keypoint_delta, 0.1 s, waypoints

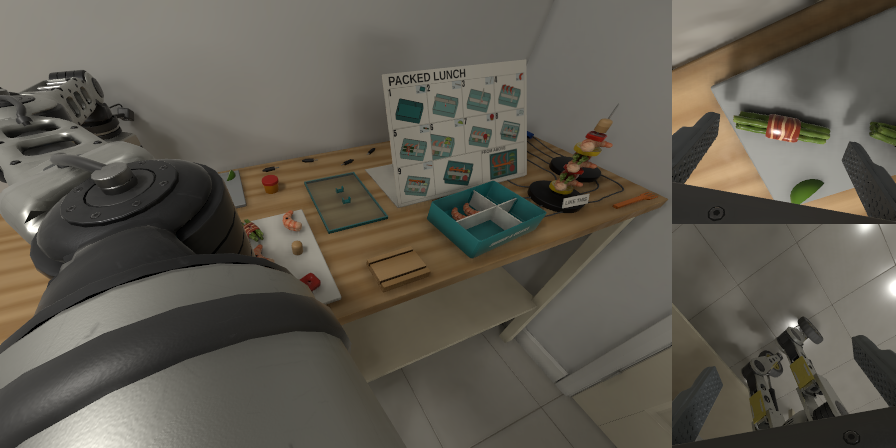R 391 152 -175, 0 100 0, 1 0 -100, 110. L -485 363 540, 0 100 0, 97 0 -25, 104. Base. Head 59 43. Camera 420, 0 68 74, 100 0 0

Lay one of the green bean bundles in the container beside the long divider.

R500499501500500500501500500 L500515495500500500500499500 B500500500 E497498
